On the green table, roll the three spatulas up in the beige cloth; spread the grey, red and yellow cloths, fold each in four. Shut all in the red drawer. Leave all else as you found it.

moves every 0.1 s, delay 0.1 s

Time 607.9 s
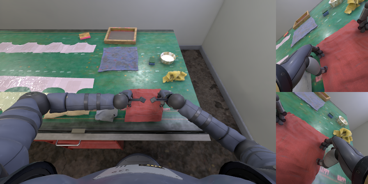C555 R535660345492600502501498600039t514520624i523574625m506574625r490540566l478539560e600616266 L487660345508600502499502400039t515480624i523426626m506426625r490460566l479461559e406592303 E500555

Rt501500501 Lt500501501
L500504500m500500501
Rt501500501m500500501
Lt501502500
hold
Rt502500500
Rt501508500i500493500m500492500 Lt501493501i500509500m500508500
Rt501512500i500489500m500488500 Lt501489500i500512500m500512500
R500505500t501507499i500495500m500494499 Lt501488500i500507500
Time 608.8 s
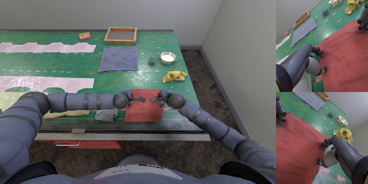C555 R535660345492600502501498600036t514520625i523570625m506572626r490540566l478539560e600616266 L487660345508600502499502400035t514479625i524431626m506429626r490460566l479461559e406592304 E500555

Rt501511497i500497499m500493497r500500499l501500499 Lt501499499i500505499
Rt501516495i499494498m500489496r500500497l501500497 Lt502489497i500505498m500503498
Rt502522493i499490497m500487496 L499504502t502481495i499509498m500506497r500500497l500500498
R501504501500500500500r500500497l501500497 L499503502t503473493i498511497m499508496
Rt501510497r500500497l501500497 Li499508498r500500497l501500497
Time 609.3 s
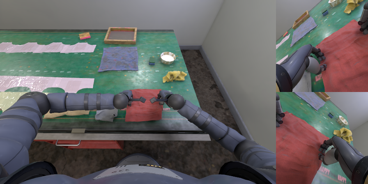C555 R535661345492600502501498600000t516543619i523559623m506558622r490540563l479539557e600616266 L487660345508600501499501400009t515466622i523443624m506441623r490460564l479461558e406592303 E500555

R500503499i500497500m499497500 L500501500t501491497r500500497l501499497
R500504499r500500497l500500498 L500502499t501495499i500503499m500502500
Rt500503499l500500498 Lt500499500i500502500m501501501r500500497l500500498
R501505500t500501500i500498500m500497500r500501497l500501498 L500503501t500502501i500501500m501500501r500500497l500500498
Rt499498502i500500501m501499501l500501498 L501504501t500503502m500499502l500500498
